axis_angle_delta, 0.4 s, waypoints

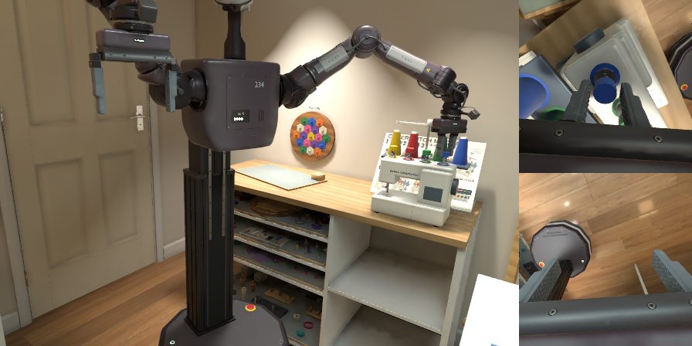R 399 -433 1201, 0 0 -100, 0 -100 0, 110. L 451 640 1018, 0 0 -100, -35 -94 0, 34. Base. Camera 1029 -652 1251, -76 60 -25, 61 79 3

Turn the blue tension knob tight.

right position: 0.0 0.0 0.0; rotation: 0.27 -0.96 -0.07 0.1
left position: 0.0 0.0 0.0; rotation: 0.00 0.00 1.00 49.2
base: 0.0 0.0 0.0
